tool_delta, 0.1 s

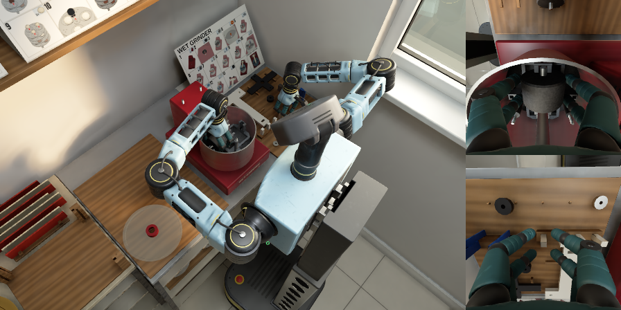R 233 1219 966, 0 100 0, -70 0 -72, 22, tips 19 -19 132, 19 19 131, -19 19 131, -19 -19 131. L -50 1117 742, 0 100 0, -71 0 70, 62, tips 19 39 131, 19 -39 131, -19 -39 131, -19 39 131. Base. Camera 1311, 1 85 52, 100 -1 0

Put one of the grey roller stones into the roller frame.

R500500500500500500501t500500500i500500500m500500500r500500500 L500499507500500500485t500489499i500518498m500518498r500483498 B500500500
